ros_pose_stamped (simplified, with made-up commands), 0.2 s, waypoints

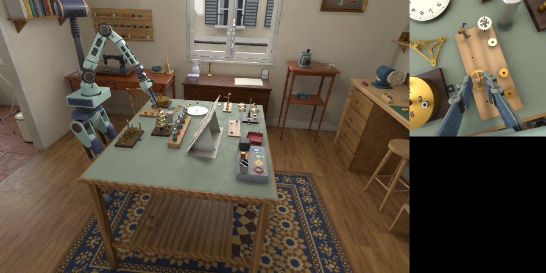R 496 127 109, 38 -2 -92, -5 -100 0, 26. Base. Camera 1183 -1716 890, -12 86 -50, 99 15 2
pose: {position: {x: 0.4956, y: 0.1273, z: 0.1094}, orientation: {x: 0.981, y: -0.027, z: 0.194, w: 0.006}}
gripper: {position: 0.0259}
base: {forward: 0.0000, left: 0.0000, turn_left: 0.000}

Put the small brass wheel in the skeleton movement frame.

pose: {position: {x: 0.4957, y: 0.1284, z: 0.1047}, orientation: {x: 0.981, y: -0.027, z: 0.193, w: 0.006}}
base: {forward: -0.0001, left: -0.0001, turn_left: 0.000}
